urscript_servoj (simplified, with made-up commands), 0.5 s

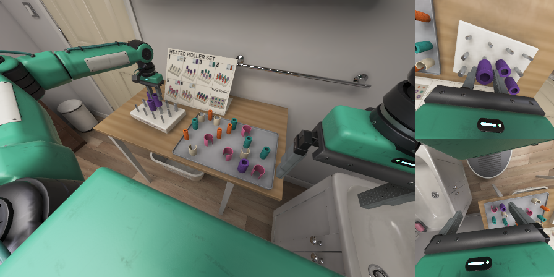R joints 118 34 -69 136 -48 96 -71, 269 -104 347, 0 1 -100, 0 100 1, 110. L joints 110 67 -114 89 98 -85 20, 591 506 144, 0 0 -100, 0 100 0, 37. Torso joints 613. Camera 126 31 559, 59 24 -77, 38 -92 0
right: servoj([2.0664, 0.5944, -1.2062, 2.3687, -0.8298, 1.6757, -1.2443])
right: rq_move(0)
left: servoj([1.9214, 1.1745, -1.9847, 1.5568, 1.7022, -1.4821, 0.3513])
left: rq_move(169)
set_torso([0.613])

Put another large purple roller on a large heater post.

left: servoj([1.8527, 1.1711, -2.0049, 1.5552, 1.6806, -1.3964, 0.3535])
left: rq_move(180)
